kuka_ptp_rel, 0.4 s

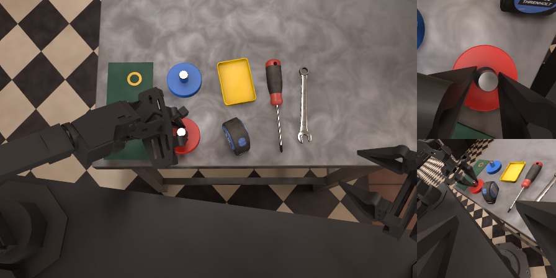R joints 51 -31 136 44 22 146, 242 -161 192, 32 81 -49, 84 -48 -24, 66. L joints 49 2 120 14 36 150, 302 149 29, 14 -37 -92, -93 -36 0, 25. Camera 108 65 881, 22 3 -98, 14 -99 0

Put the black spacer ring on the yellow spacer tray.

L: PTP_REL {A1 0.06, A2 -2.24, A3 -2.88, A4 -2.05, A5 4.78, A6 2.43}
L: GRIP(21.1)
